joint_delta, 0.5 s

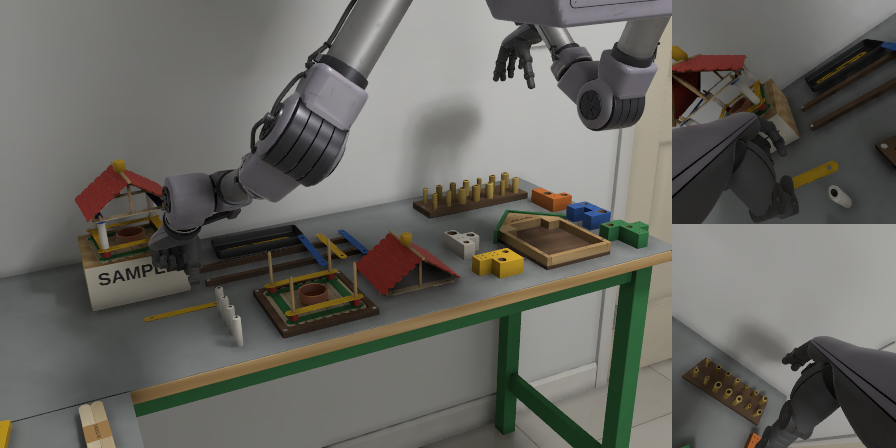R joints 14 -3 117 -3 -94 -1, 511 -259 317, 0 0 -100, 100 0 0, 96, tips 15 -12 123, 26 105 124, 5 106 125, -16 106 122, -40 102 103. L joints -17 40 82 38 -30 7, 365 553 65, 0 -1 -100, -99 -16 0, 14, tips 15 -26 108, 23 -66 110, 5 -44 74, -11 -40 66, -27 -38 59. Torso joints 638. Base. Camera -826 727 628, 86 -34 -37, -39 -92 -5

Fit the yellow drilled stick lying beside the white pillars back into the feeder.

R500500500501500500500 L598446341582533326501t500500500i500500500m500500500r500500500l500500500 B500500500
